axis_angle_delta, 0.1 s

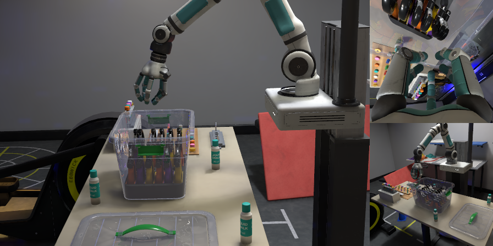R 606 -91 275, 27 3 -96, 87 -43 23, 37, tips 0 -26 146, 26 -8 146, 16 22 146, -16 22 146, -26 -8 146. Base. Camera 448 1919 718, 1 -97 -26, -100 0 -3

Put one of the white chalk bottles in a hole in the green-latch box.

position: -3.2 -4.9 0.2; rotation: 0.58 0.19 -0.79 21.5; gripper: 3.9; thumb: 0.0 -0.1 0.1; index: 0.1 0.0 0.1; middle: 0.1 0.1 0.1; ring: -0.1 0.0 0.1; little: -0.1 -0.1 0.1
base: 0.0 0.0 0.0
